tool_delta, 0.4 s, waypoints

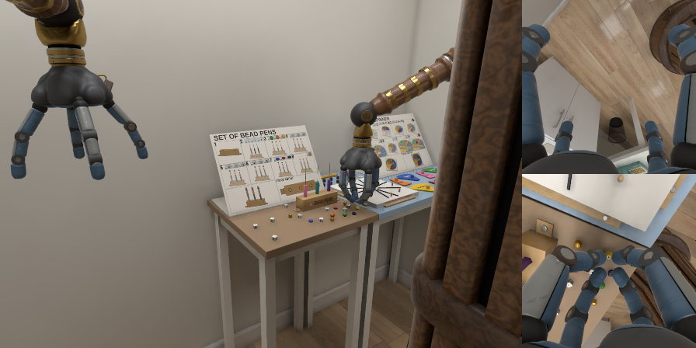R 328 377 965, 0 100 0, 14 0 -99, 20, tips 0 -19 178, 20 0 179, 0 20 179, -20 0 179. L -358 134 587, 0 100 0, 79 0 62, 195, tips 0 110 179, 110 0 179, 0 -110 179, -110 0 179. Base. Camera 1225, -1 28 96, 100 2 0

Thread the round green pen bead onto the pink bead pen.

R500500531500500500499t500501500i500500500m500500500r500500500 L500500500 B500500500
